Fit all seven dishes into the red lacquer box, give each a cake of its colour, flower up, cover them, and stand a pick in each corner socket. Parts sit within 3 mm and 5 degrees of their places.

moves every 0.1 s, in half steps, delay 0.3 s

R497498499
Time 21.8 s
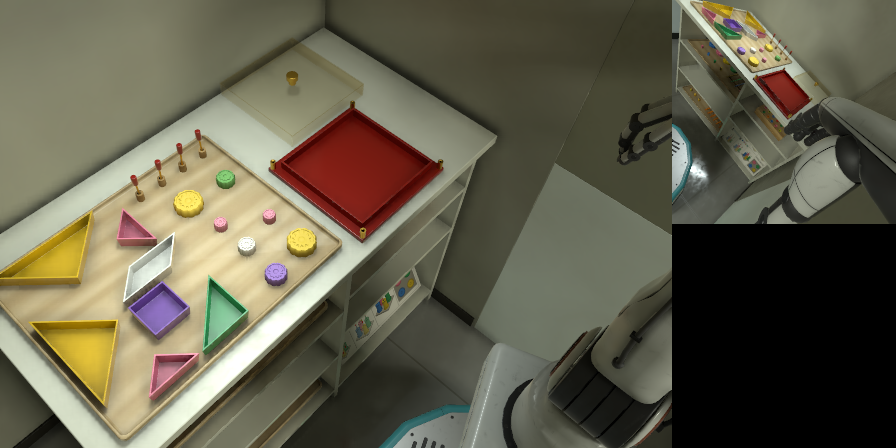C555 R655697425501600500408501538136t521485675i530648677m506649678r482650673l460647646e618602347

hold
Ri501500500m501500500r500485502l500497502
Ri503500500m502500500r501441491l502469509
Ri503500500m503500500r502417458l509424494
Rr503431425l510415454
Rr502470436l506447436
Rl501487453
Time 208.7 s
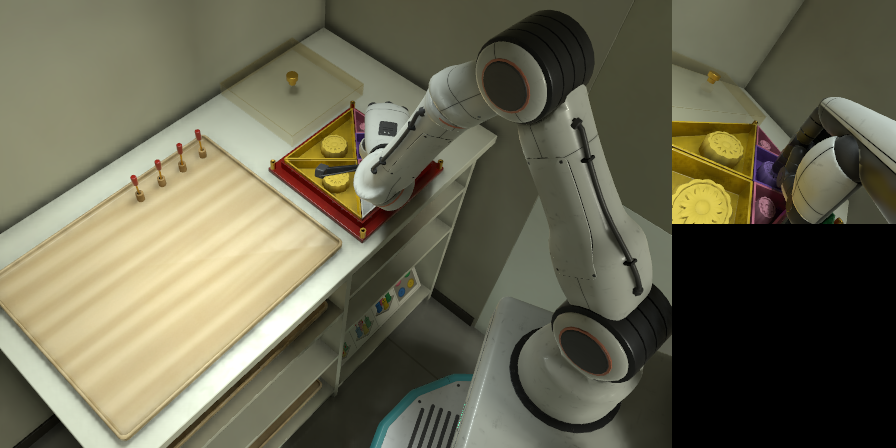C555 R535750484506588547511453588000t529563614i525568677m509562606r486557594l468555584e564617389

hold
hold
R500498500
hold
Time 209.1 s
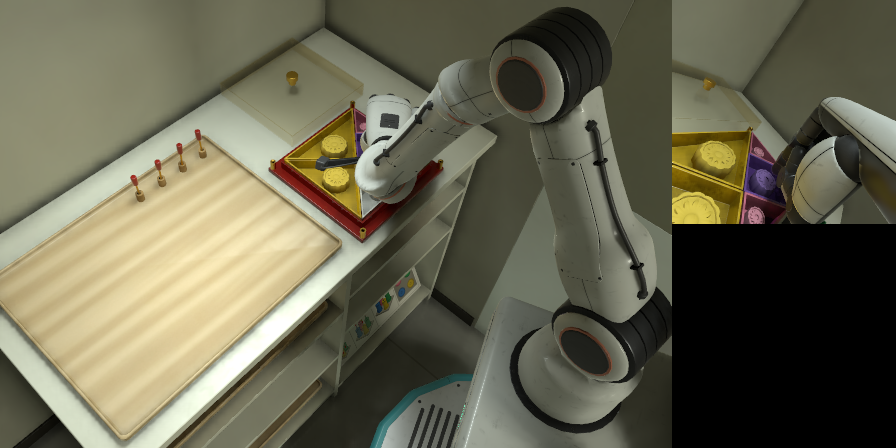C555 R535745484506588547511453588000t529563614i525565676m509562606r486557594l468555584e566614386

hold
R508484494500502500500
R518470487500504500500
R539470475500510500500
R559482466500518500500
R565500464500520500500
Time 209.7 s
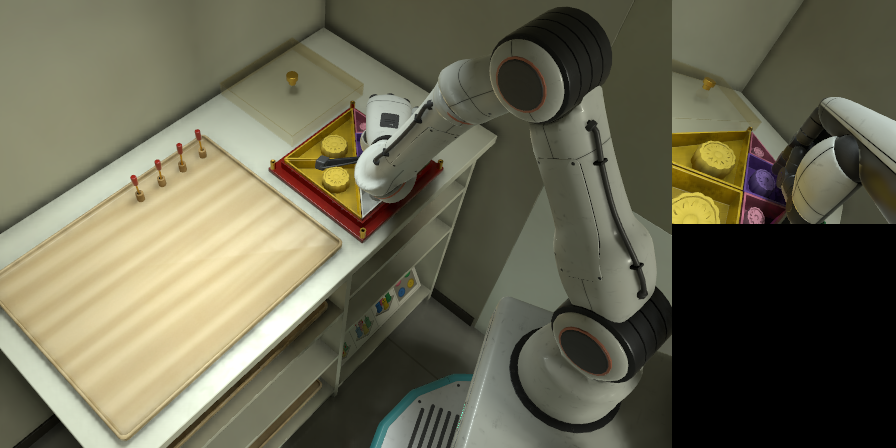C555 R536743483506588547512453587000t529563614i525565676m509562606r486557594l468555584e568612384

R559518469501518497500
R540528480501512497500
R519530489499506498500
R507520495
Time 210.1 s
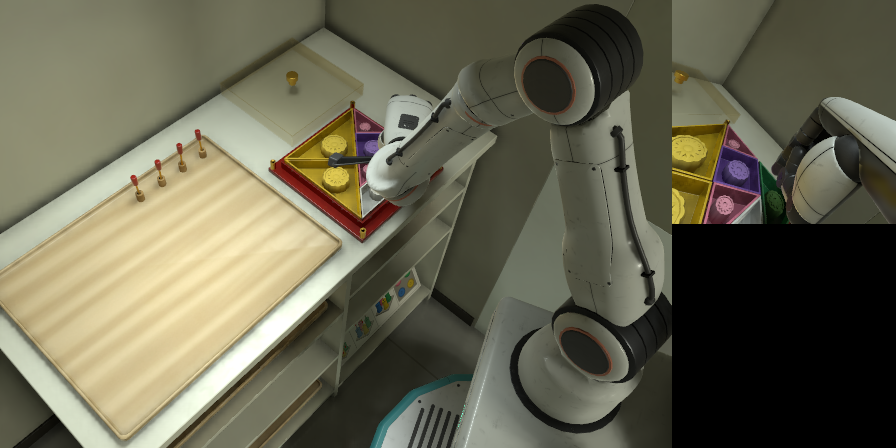C555 R548741476511588546523453585000t529563614i525565676m509562606r486557594l468555584e571609381

R502506499500502500500
hold
hold
R502512499
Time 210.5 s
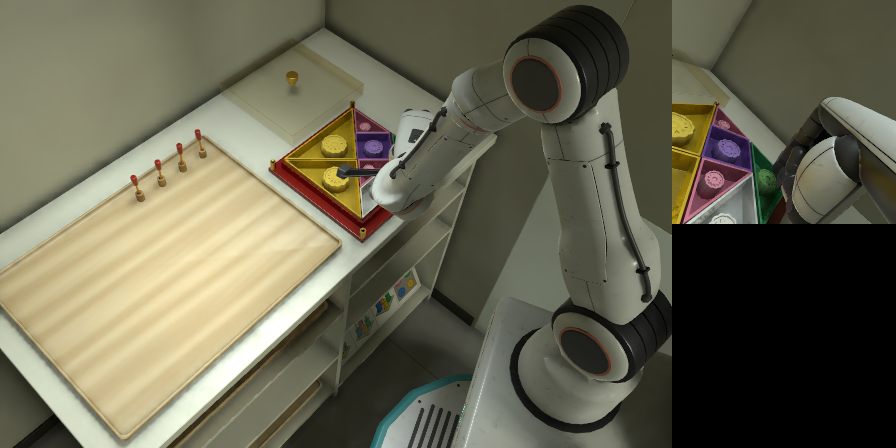C555 R552746474514588545526453584000t529563614i525565676m509562606r486557594l468555584e569611383

R502526499
R502526499
R502514499
R504504499
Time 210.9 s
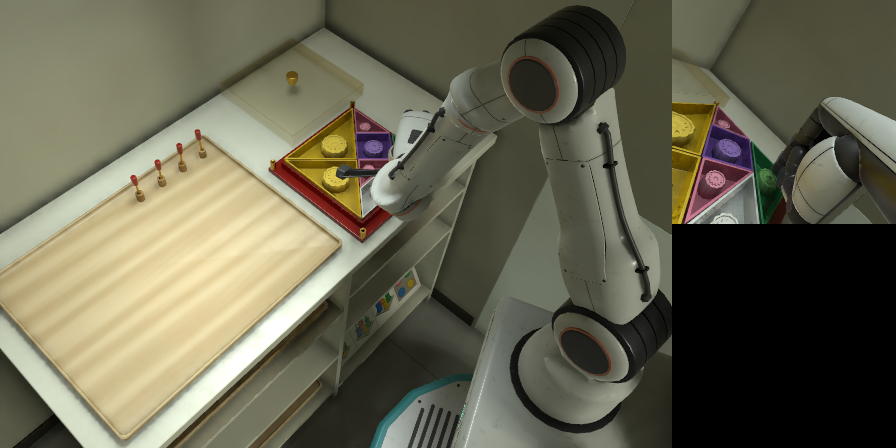C555 R552748474514588545526453584000t529563614i525565676m509562606r486557594l468555584e567613385

R507500500i499503501
R506492498
R503484498i499504501
R502474499i499503501
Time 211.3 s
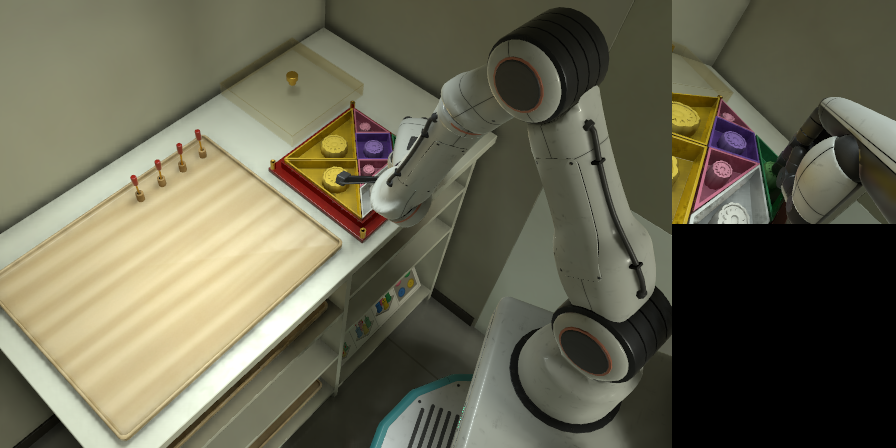C555 R553751475514588545526453584000t529563614i525565676m509562606r486557594l468555584e566614387

R500468500i500502501
R500478500
hold
R502498499
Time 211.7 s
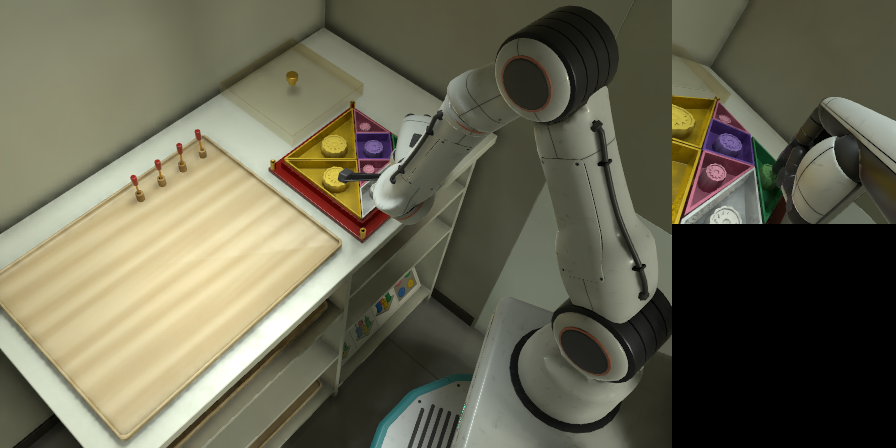C555 R553747475514588545526453584000t529563614i525567677m509562606r486557594l468555584e569611383

hold
hold
R501492502494500502500
R501484502486500505500
R502484503479500508500
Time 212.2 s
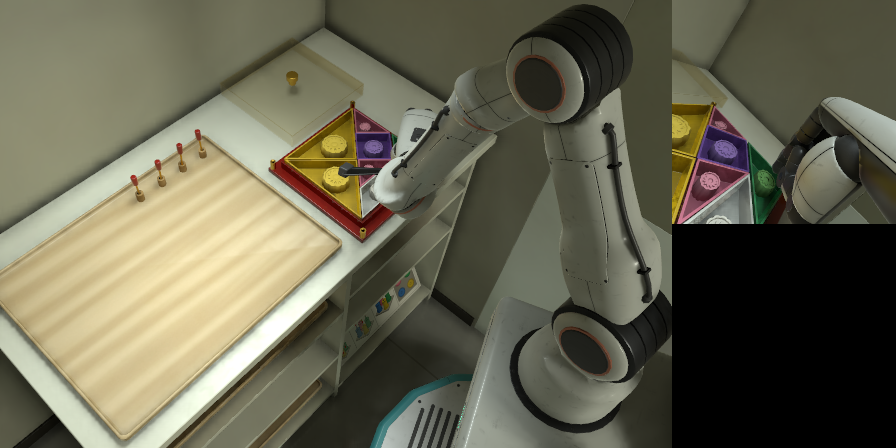C555 R553745475514588545526453584000t529563614i525568677m509562606r486557594l468555584e570611383

R502488503472500509500
R503490505468500510500
R503488505466500511500
R502488506468500510500
